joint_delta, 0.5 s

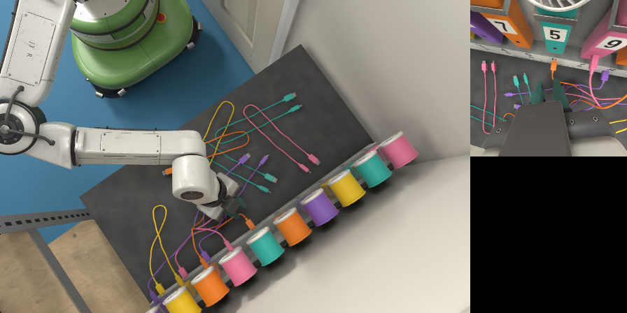R joints 62 82 -108 114 55 -54 42, 904 -59 121, 47 17 -87, 36 -93 1, 21. Torso joints 439. Base. Camera 877 -49 1124, -8 6 -100, 58 81 0

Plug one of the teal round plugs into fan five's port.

R447412444473390533500500 T502 B500500500
